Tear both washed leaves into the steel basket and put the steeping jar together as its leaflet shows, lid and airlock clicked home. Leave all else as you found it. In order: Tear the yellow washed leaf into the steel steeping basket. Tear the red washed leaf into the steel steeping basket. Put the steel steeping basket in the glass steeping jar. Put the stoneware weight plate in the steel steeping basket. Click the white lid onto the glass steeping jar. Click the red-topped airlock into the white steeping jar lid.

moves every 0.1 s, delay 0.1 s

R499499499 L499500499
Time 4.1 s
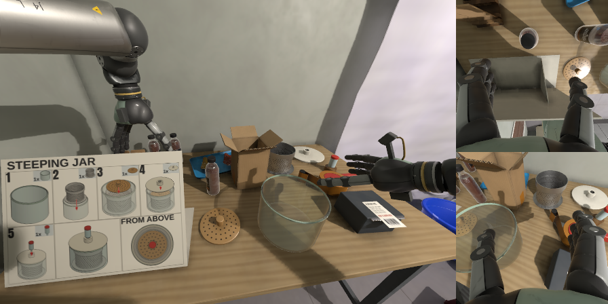C529 R579565339459550576586494550126t500425645i523574647m500574647r477574647e643555224 L434553352500600499600500497126t500576645i523426647m500426647r477426647e416487278 E501529

R499498499 L499499499
R499496499e500497501 L499496499e501497501
R499492499e500493501 L499492499e500493501
R499489499e500489501 L499489499e500490501
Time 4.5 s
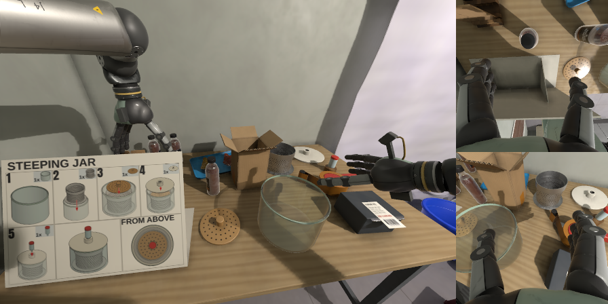C529 R579565339459550576586494550126t500425645i523574647m500574647r477574647e643555224 L434553352500600499600500497126t500576645i523426647m500426647r477426647e417486278 E501529

R499486499e500486501 L499487498e501488502
R499483499e500483501 L499484499e501485501
R499480499e500481501 L499481499e501482501
R499477499e500479502 L499478499e502480501
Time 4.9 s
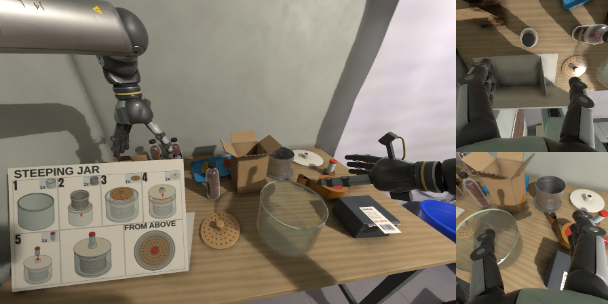C529 R579564339459550576586494550126t500425645i523574647m500574647r477574647e643555224 L434553352500600499600500497126t500576645i523426647m500426647r477426647e417486278 E501529

R499475499e500479503 L499475499e504479501
R499473499e500479504 L499474499e506478501
R499474499e500478503 L499475499e504479501
R499478499e500478501 L499478498e501480501
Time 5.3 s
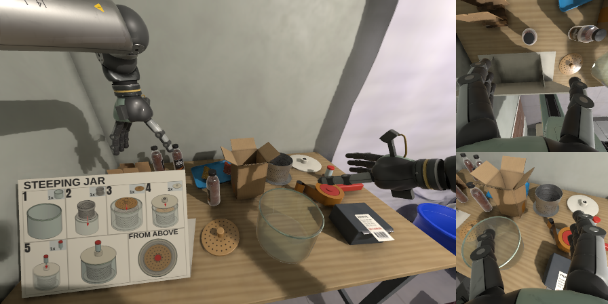C529 R579563339459550576586494550126t500425645i523574647m500574647r477574647e643556225 L434551352500600499600500497126t500576645i523426647m500426647r477426647e418487278 E501529

R498480499e500479501 L498480499e500480501
R498477499e500479502 L498478499e501479501
R499476499e500478502 L499477499e501479502
R499478498e500478501 L499478498e501479502
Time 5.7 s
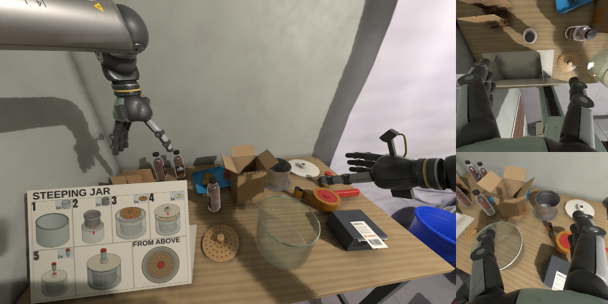C529 R579563339459550576586494550126t500425645i523574647m500574647r477574647e643556225 L434551352500600499600500497126t500576645i523426647m500426647r477426647e418487278 E501529

R499477498e500478501 L499478499e501479501
R499477499e500478502 L499478499e502479501
R499478499e500478501 L499479499e501480502
R499478499e500479501 L499479499e501480502
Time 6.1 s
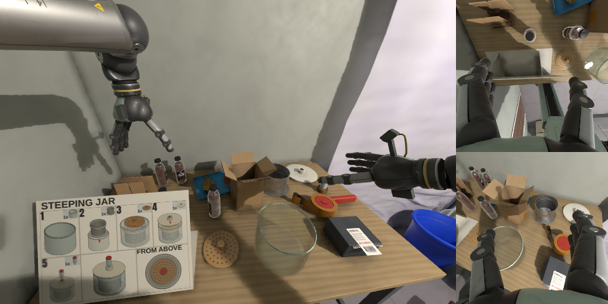C529 R579563339459550576586494550126t500425645i523574647m500574647r477574647e643555225 L434551352500600499600500497126t500576645i523426647m500426647r477426647e418486278 E501529

R499478499e500479501 L499479499e500479501
R499477499e500478502 L499477498e501479501
R499478499e500478501 L498478498e501480501
R499479499e500479501 L499480499e501480502
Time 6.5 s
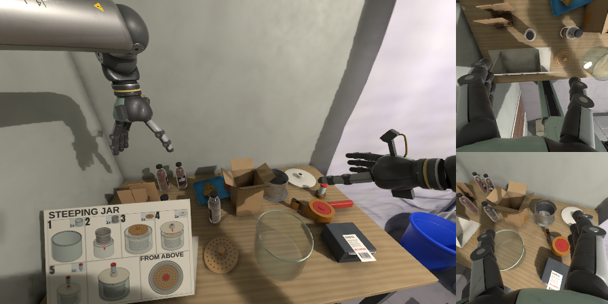C529 R579563339459550576586494550126t500425645i523574647m500574647r477574647e643556225 L434551352500600499600500497126t500576645i523426647m500426647r477426647e418487278 E501529

R499478499e500479502 L499479499e501480502
R498478499e500479501 L499479499e501480502
R498477498e500478502 L499477498e502479501
R499478498e500479501 L498478498e501479501
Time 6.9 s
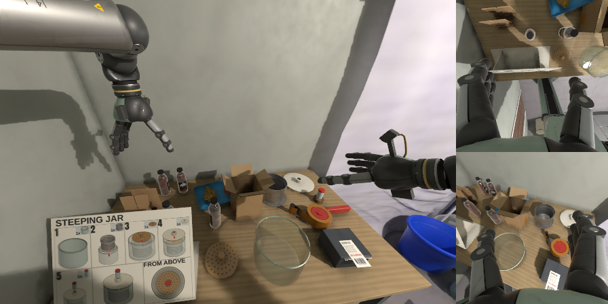C529 R579563339459550576586494550126t500425645i523574647m500574647r477574647e643556224 L434551352500600499600500497126t500576645i523426647m500426647r477426647e418487278 E501529

R499477499e500478502 L498477499e502479501
R499478499e500478502 L499479499e501480502
R499478499e500479502 L499479499e501480502
R499477499e500478502 L498478498e501480502
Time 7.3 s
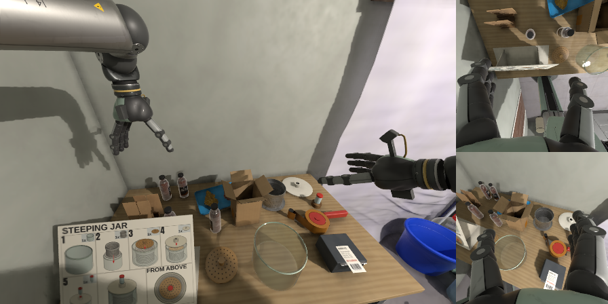C529 R579563339459550576586494550126t500425645i523574647m500574647r477574647e643555225 L434551352500600499600500497126t500576645i523426647m500426647r477426647e418486278 E501529

R498477499e500478502 L499478498e502480501
R498479498e500479501 L499480498e501481501
R499479498e500480501 L499480499e501481502
R499479499e500480501 L498479499e501480502
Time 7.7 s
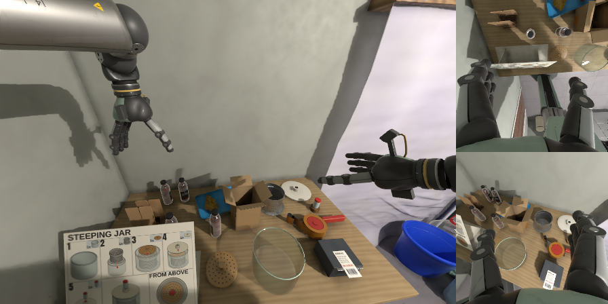C529 R579563339459550576586494550126t500425645i523574647m500574647r477574647e643556224 L434551352500600499600500497126t500576645i523426647m500426647r477426647e418487278 E501529

R499478499e500479502 L499478499e502479502
R498478499e500478502 L499478498e501479501
R498477498e500478502 L499479498e501480502
R499478498e500479502 L498479498e501480502
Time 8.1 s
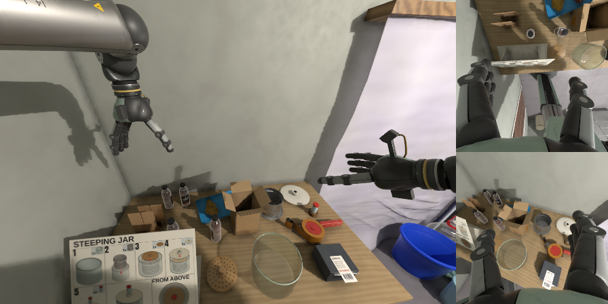C529 R579563339459550576586494550126t500425645i523574647m500574647r477574647e643555224 L434552352500600499600500497126t500576645i523426647m500426647r477426647e418486277 E501529

R499477499e500478502 L498478499e502479502
R499477499e500478502 L499478499e502479502
R499478499e500478501 L499479499e501480502
R499480499e500479501 L499481498e499481502
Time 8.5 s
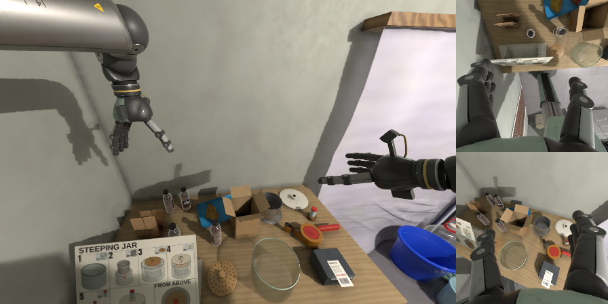C529 R579563339459550576586494550126t500425645i523574647m500574647r477574647e643555224 L434552352500600499600500497126t500576645i523426647m500426647r477426647e418486278 E501529

R498484498e500480500 L498484498e497482502
R498486498e500483500 L498487498e497485502
R498489498e500489501 L498490499e500490502
R499493499e500494502 L499494499e502495502
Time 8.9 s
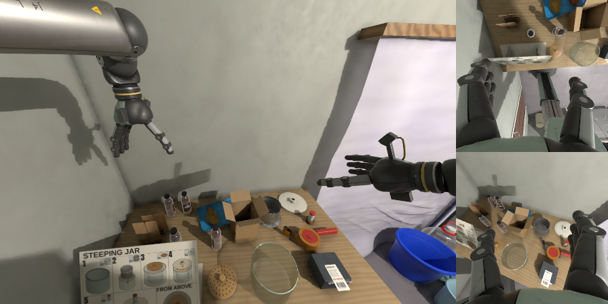C529 R579565339459550576586494550126t500425645i523574647m500574647r477574647e643556224 L434553352500600499600500497126t500576645i523426647m500426647r477426647e416487278 E501529

hold
hold
hold
R498498498 L498498498
